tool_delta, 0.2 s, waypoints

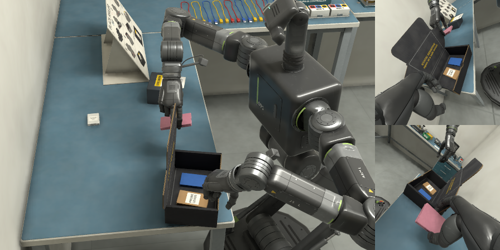R -23 1023 1253, 0 100 0, 1 0 -100, 51, tips 15 14 124, 24 80 126, 5 81 125, -10 43 56, -22 42 51. L 107 1011 890, 1 100 0, 73 -1 -68, 33, tips 15 -23 124, 24 -71 125, 6 -71 125, -10 -40 66, -22 -40 59. Base. Camera 1175, 1 64 77, 100 -1 0

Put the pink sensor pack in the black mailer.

R500500500500500500485t501515498i499492499m501493498r500500500l500500500 L497485506500500519501t500500500i500500500m500500500r500500501l500500500 B500500500
